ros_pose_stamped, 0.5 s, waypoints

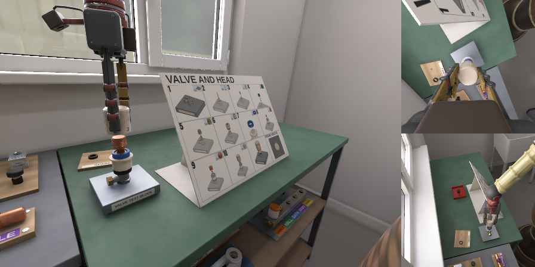R 554 -202 955, 0 0 -100, -67 75 0, 46. Base. Camera 241 48 1046, 42 -85 -31, -89 -45 4
pose: {position: {x: 0.5537, y: -0.2016, z: 0.9550}, orientation: {x: -0.357, y: 0.934, z: 0.002, w: 0.000}}
gripper: {position: 0.0455}
base: {forward: 0.0000, left: 0.0000, turn_left: 0.000}

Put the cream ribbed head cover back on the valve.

pose: {position: {x: 0.5532, y: -0.2020, z: 0.9442}, orientation: {x: -0.357, y: 0.934, z: 0.004, w: 0.000}}
gripper: {position: 0.0348}
base: {forward: 0.0000, left: -0.0001, turn_left: 0.000}
